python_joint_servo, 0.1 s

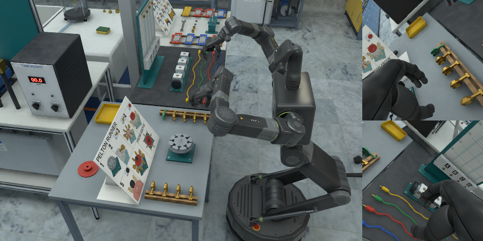R joints 128 71 -84 115 88 -91 44, 439 -319 255, 0 0 -100, 100 0 0, 41, tips 15 19 124, 24 74 125, 6 75 125, -10 40 66, -21 39 59. L joints 117 21 -88 111 74 -92 90, 456 2 167, 0 1 -100, -100 1 0, 41, tips 15 -19 124, 24 -74 125, 6 -75 125, -10 -41 66, -21 -39 60. Torso joints 215. Base. Camera 316 1291 1210, 14 -73 -66, -99 -17 -2
right.servo_j([2.231, 1.237, -1.465, 1.999, 1.543, -1.593, 0.760])
right.gripper.move(0.041)
right.move_thumb(0.015, 0.019, 0.124)
right.move_index(0.024, 0.074, 0.125)
right.move_middle(0.006, 0.075, 0.125)
right.move_ring(-0.010, 0.040, 0.066)
right.move_little(-0.021, 0.039, 0.059)
left.servo_j([2.048, 0.360, -1.544, 1.940, 1.293, -1.599, 1.565])
left.gripper.move(0.041)
left.move_thumb(0.015, -0.019, 0.124)
left.move_index(0.024, -0.074, 0.125)
left.move_middle(0.006, -0.075, 0.125)
left.move_ring(-0.010, -0.041, 0.066)
left.move_little(-0.021, -0.039, 0.060)
torso.move(0.215)
base.move(0.000, 0.000, 0.000)

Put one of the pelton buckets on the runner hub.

right.servo_j([2.232, 1.235, -1.465, 2.000, 1.543, -1.594, 0.763])
right.gripper.move(0.042)
right.move_thumb(0.015, 0.018, 0.124)
right.move_index(0.024, 0.075, 0.126)
right.move_ring(-0.010, 0.041, 0.067)
left.servo_j([1.999, 0.247, -1.602, 1.936, 1.227, -1.584, 1.684])
left.gripper.move(0.042)
left.move_thumb(0.015, -0.018, 0.124)
left.move_index(0.024, -0.075, 0.125)
